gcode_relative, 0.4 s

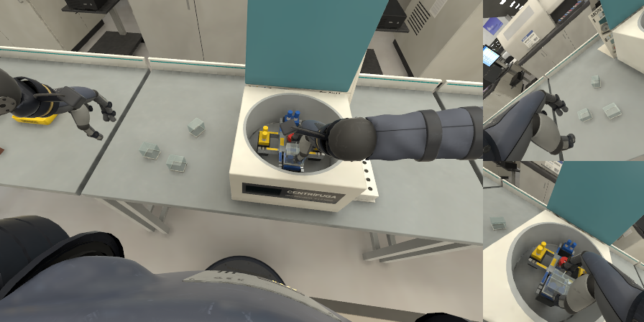R 459 -66 206, -2 17 -99, 100 7 -1, 35, tips 15 22 124, 24 71 125, 7 72 125, -10 43 56, -22 42 51. L 380 420 279, 0 0 -100, -99 -15 0, 44, tips 15 -17 124, 24 -76 126, 7 -76 125, -10 -40 66, -21 -39 59. Base. Camera 117 14 665, 51 11 -85, 21 -98 0

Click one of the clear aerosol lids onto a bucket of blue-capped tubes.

T1 G91 G1 X-0.1 Y0.5 Z-10.0 A0.0 B0.0 C0.0 S19.8
T2 G91 G1 X0.0 Y0.0 Z0.0 A0.0 B0.0 C0.0 S43.4
